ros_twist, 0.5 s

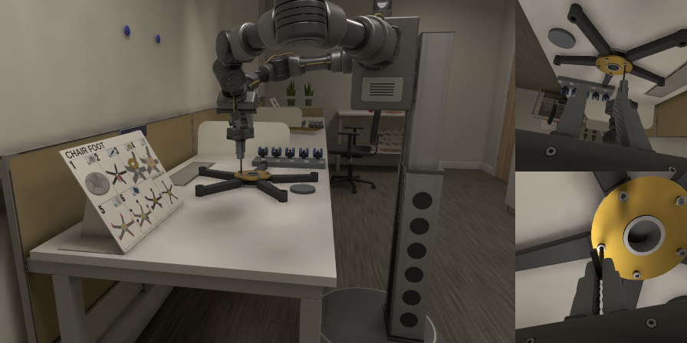R 566 -84 130, 1 0 -100, -57 -82 0, 5. L 449 267 306, 0 -71 -71, 100 0 0, 30. Base. Camera 142 1365 429, 23 -94 -24, -97 -24 0

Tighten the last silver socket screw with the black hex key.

right_twist: {linear: {x: -0.007, y: -0.001, z: 0.000}, angular: {x: 0.01, y: -0.01, z: -2.15}}
right_gripper: {position: 0.000}
left_twist: {linear: {x: 0.000, y: 0.000, z: 0.000}, angular: {x: 0.00, y: 0.00, z: 0.00}}
left_gripper: {position: 0.030}
cmd_vel: {linear: {x: 0.000, y: 0.000}, angular: {z: 0.000}}
